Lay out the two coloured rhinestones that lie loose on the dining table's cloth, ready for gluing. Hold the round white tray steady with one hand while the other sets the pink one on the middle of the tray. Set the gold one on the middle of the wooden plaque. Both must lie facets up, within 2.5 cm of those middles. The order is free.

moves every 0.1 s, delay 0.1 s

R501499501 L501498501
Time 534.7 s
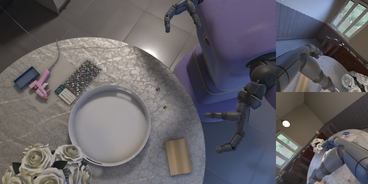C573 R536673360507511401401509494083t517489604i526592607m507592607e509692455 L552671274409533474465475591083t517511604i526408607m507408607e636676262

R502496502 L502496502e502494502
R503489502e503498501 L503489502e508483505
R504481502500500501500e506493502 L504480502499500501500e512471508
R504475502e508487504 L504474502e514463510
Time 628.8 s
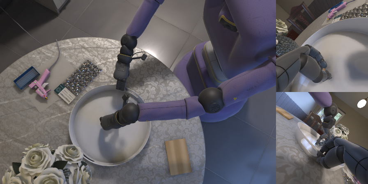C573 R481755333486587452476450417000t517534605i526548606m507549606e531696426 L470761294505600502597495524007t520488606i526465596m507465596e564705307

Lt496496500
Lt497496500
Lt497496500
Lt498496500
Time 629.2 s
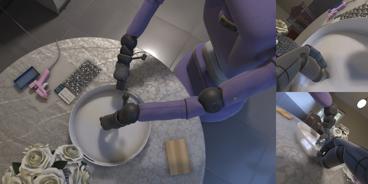C573 R481755333486587452476450417000t517534605i526548606m507549606e531696426 L470761294505600502597495524003t517484606i526465596m507465596e564705307

Lt499496500
Lt500496500
Lt500496499
Lt500495499m500501500
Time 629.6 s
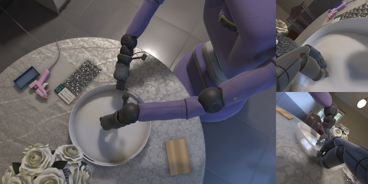C573 R481755333486587452476450417000t517534605i526549606m507549606e531696426 L470761294505600502597495524000t515480606i526465596m507465596e564705307

Li500500501
Lt500497500
Li500501500
Lt499497500m500502499
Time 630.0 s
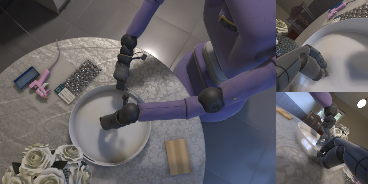C573 R481755333486587452477450417000t517534605i526548606m507549606e531696426 L470760294505600502597495524000t516479606i526465597m507465597e564705307

hold
L504499502
L505499503
L506499503
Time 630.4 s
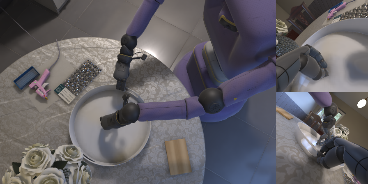C573 R481755333487587452477450417000t517534605i526548606m507549606e531696426 L470761294505600502597495524000t515478607i526466596m507466596e565705306

L506498503
L505498502t500498500i500498501m500499501
L505499502m500498501
hold
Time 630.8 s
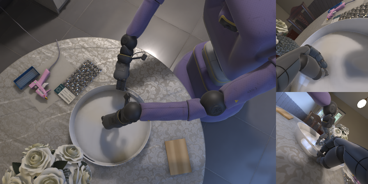C573 R481755333486587452477450417000t517534605i526548606m507549606e531696426 L472761295505600502597495525000t515477607i526466596m507466596e567707305

Lt501499500
hold
Lm500501500
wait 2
R502498502 L501498501
L501497501
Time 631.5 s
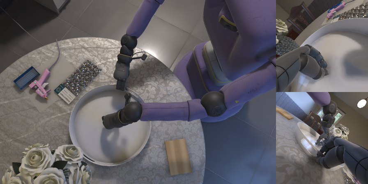C573 R481755333486587452477450417000t517534605i526548606m507549606e531696426 L472761295505600502597495525000t516476606i526465597m507465597e567708304

hold
Lt499500500
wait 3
L502493501
L502487501
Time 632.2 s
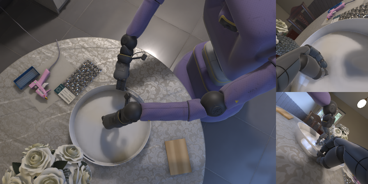C573 R481755333486587452477450417000t517534605i526549606m507549606e531697426 L472760295505600502597495524000t515476607i526465597m507465597e567708304

L502485501
L502486501
L502491501
hold
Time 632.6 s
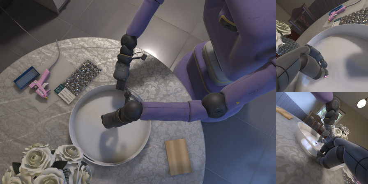C573 R481755333486587452477450417000t517534605i526549606m507549606e531697426 L472755295504600502597495524000t515476607i526465597m507465597e568707303

hold
L501498501
hold
Lt512508499i500486508m500486508
Lt511521499
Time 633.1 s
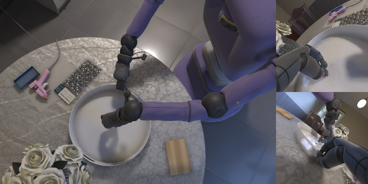C573 R481755333486587452477450417000t517534605i526549606m507549606e531697426 L472755295505600502597495525000t516476607i526464597m507464597e567707303

Lt510524500i500485507m500485507
Lt509518499i500491503m500491503
Lt510513498i500495502m500495502
Lt510512497
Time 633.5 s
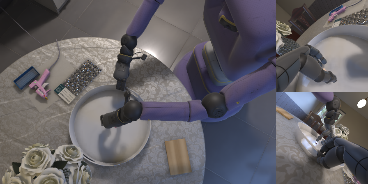C573 R481755333486587452477450417000t517534605i526549606m507549606e531697426 L472755295505600502597495525037t530500606i526448606m507448606e567707303

L502498501t510511496
Lt511507496
Lt513503496
L502498501t513501495
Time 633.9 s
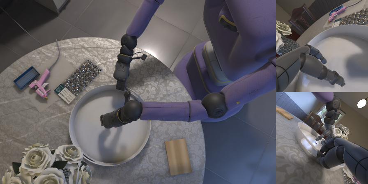C573 R481755333486587452477450417000t517534605i526549606m507549606e531697426 L472755295505600502597495525049t543511602i526446607m507446607e567707303

Lt514500495
Lt512499495
Lt510499496
Lt512498494
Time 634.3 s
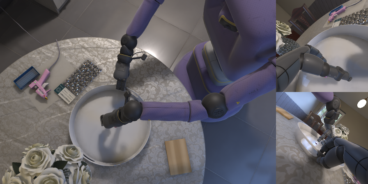C573 R481755333486587452477450417000t517534605i526549606m507549606e531697426 L472755295505600502597495525049t559511596i526446607m507446607e567707303

Lt512498494
L501498501t512497493
Lt512497492
Lt512496491
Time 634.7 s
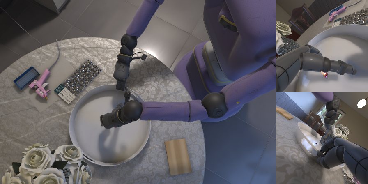C573 R481755333486587452477450417000t517534605i526549606m507549606e531697426 L472755295505600502597495525047t574508588i526446607m507446607e567707303

L501498501t511497490
Lt510496490
L502498501500500501500t509496490
L508498498499502506500t508497492
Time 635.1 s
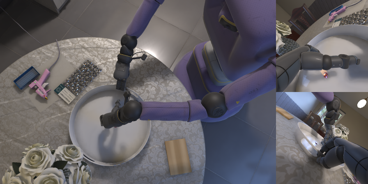C573 R481755333486587452476450417000t517534605i526549606m507549606e531697426 L472755295504600502597495525042t587504576i526446607m507446607e567707303

L514499495498504511500t507497492
L517499495498505514500t507496491
L517499496498506514500t507495490
L517499495498506514500t507495489
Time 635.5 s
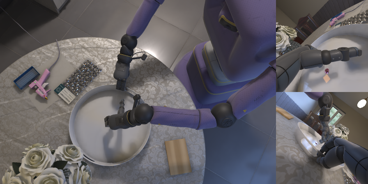C573 R481755333486587452477450417000t517534605i526549606m507549606e531697426 L477755293488599499598512518037t597499565i526446607m507446607e577715295

L516499495498505514500t506494488
L516501495498505514500t506494488
L516502495498505513500t505494488
L512505496499504508500t504494488
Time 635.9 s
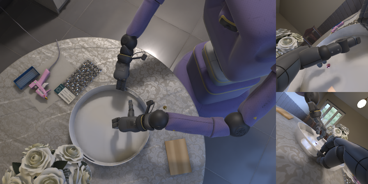C573 R481755333486587452477450417000t517534605i526549606m507549606e531697426 L483756291468595497594532510030t604492550i526446607m507446607e591722289

L508508499500502504500t503494488
L504505501t502495490
L502501501
hold
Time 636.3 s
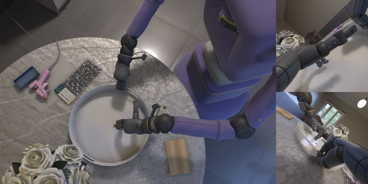C573 R481755333487587452477450417000t517534605i526549606m507549606e531697426 L485759290463593498592538507023t608485537i526446607m507446607e597725287

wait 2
L501498501
L500499502
L500500504
L499501505
L499502505
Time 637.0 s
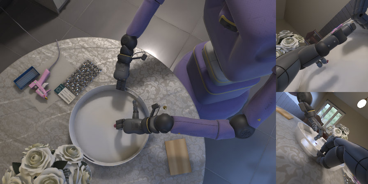C573 R481755333486587452476450417000t517534605i526549606m507549606e531697426 L485759290463593498593537507023t608484535i526446607m507446607e597725287

L500503504
L501502503
L501502501
L501502501
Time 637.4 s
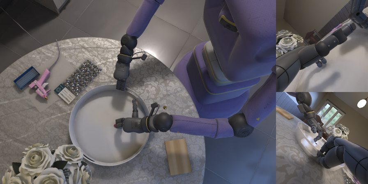C573 R481755333486587452476450417000t517534605i526549606m507549606e531697426 L484761292463593498593537507023t608484535i526446607m507446607e596726289

L501502501
L501502501
hold
L500499501
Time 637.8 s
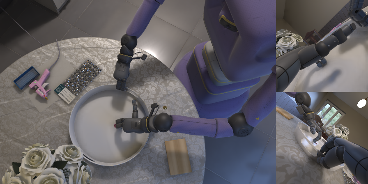C573 R481755333486587452476450417000t517534605i526549606m507549606e531697426 L484762291463593498592537507023t608484535i526446607m507446607e596726289

hold
L501498501
Li500501499m500501499
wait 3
L497499502i500499501m500499501
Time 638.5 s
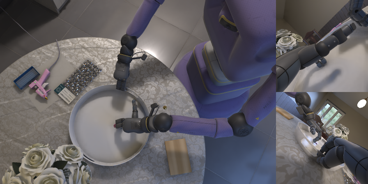C573 R481755333486587452476450417000t517534605i526549606m507549606e531697426 L484762291463593498593537507022t608484535i526447606m507447606e596726289

L493499503
L491498504
L490498504i500499501m500499501
L490499504i500499501m500499501
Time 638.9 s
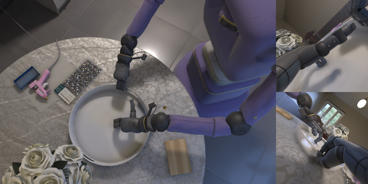C573 R481755333486587452476450417000t517534605i526549606m507549606e531697426 L481762292463593498592537507022t608484535i526446607m507446607e593725290

L491499504
L494499503
L496499502i500501499m500501499
L500498502i500501498m500501498
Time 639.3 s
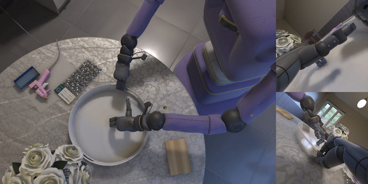C573 R481755333486587452476450417000t517534605i526549606m507549606e531697426 L477762293463593498592537507023t608484535i526446607m507446607e589724293

L504496502i500502498m500502498
L507490501
L510485501i500500501m500500501
L512480501i500499501m500499501
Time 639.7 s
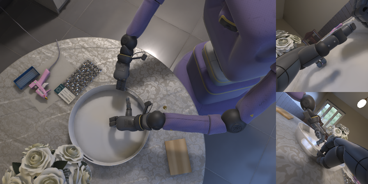C573 R481755333486587452476450417000t517534605i526549606m507549606e531697426 L478761293463593498593537507021t608484535i526448605m507448605e590724292

L512479502
L507486502
hold
L501498501
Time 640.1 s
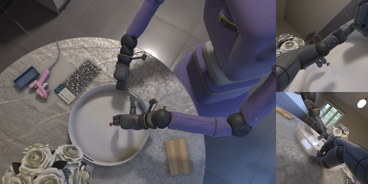C573 R481755333486587452476450417000t517534605i526549606m507549606e531697426 L482754294463593498592537507022t608484535i526447606m507447606e594724289

L501498501
Rt500511496i500489493
Rt500504499i500496498m500500501
R502497502t500499500i500501500m500501500
Rt500497500i500503500m500503500
R502496502t500495500i500505500m500505500
Rt500481500i500517500m500514500
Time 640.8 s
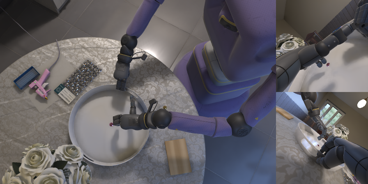C573 R481755333486587452476450417002t517532606i526550606m507550606e531696426 L482754294463593498593537507022t608484535i526447606m507447606e594724289

Rt500475500i500521501m500520501
R501498502t500480500i500517500
R501494502t500490500m500509500
R502480503
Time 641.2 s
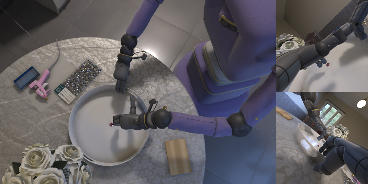C573 R481754333486587452476450417043t517511606i526569607m507569607e531696427 L482754294463593498593537507022t608484535i526447606m507447606e594724289

R504467508t500499500
R507468520
R511478532
R513487539
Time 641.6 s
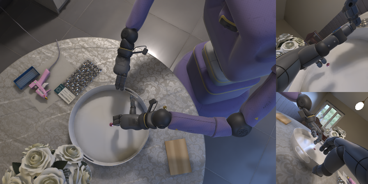C573 R482744337486587452477450417049t517508606i526573606m507573606e525687437 L482754294463593498592537507022t608484535i526447606m507447606e594724289

R515492539
R514495536
R511496530
R507497517
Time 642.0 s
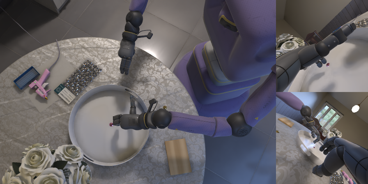C573 R486740353486587452477450417049t517508606i526573606m507573606e521685458 L482754294463593498592537507022t608484535i526447606m507447606e594724289

R503498506
hold
hold
hold
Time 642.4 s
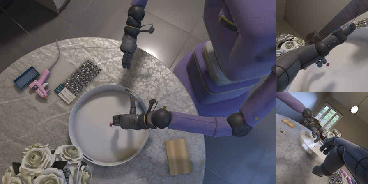C573 R488740357486587452477450416049t517508606i526573606m507573606e521685463 L482754294463593498593537507022t608484535i526447606m507447606e594724289

hold
hold
R501500500
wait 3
R501496501 L501496501
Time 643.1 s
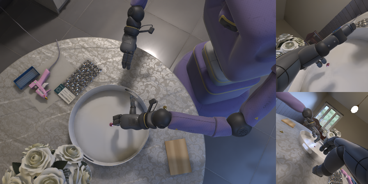C573 R488740357486587452477450416049t517508606i526573606m507573606e521685463 L482754294463593498592537507022t608484535i526447606m507447606e594724289

R502490501e502492498 L501489501e498494506
R502482501e505484496 L501481500e499486509
R502475501e506477495 L502475501e499480509
R502473501500500501500e505474495 L502472501e498479508
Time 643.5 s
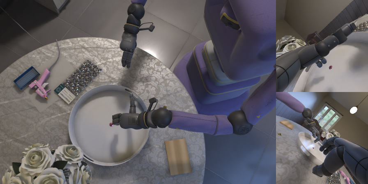C573 R488736357486587452477450417049t517508606i526573606m507573606e522681463 L482750294462593498592538507022t608484535i526447606m507447606e594722290

R501475501e505475494 L501476501e498479507
R500478501e505476493 L500479501500500501500e498478507
R500479501e505477493 L501479501e498478507
R501480501e505477493 L501479501e498478507
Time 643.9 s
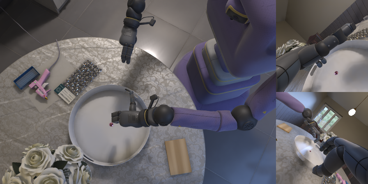C573 R488726357486586452477450417049t517508606i526573606m507573606e524670462 L482739294462593498592538507022t608484535i526447606m507447606e594713293

R502480501e505477492 L501479501e497478507
R501481501e505478493 L501480500e497478507
R501479501e505478492 L501479500e497477507
R501483501500500499500e505481492 L501483501499500499500e497478508
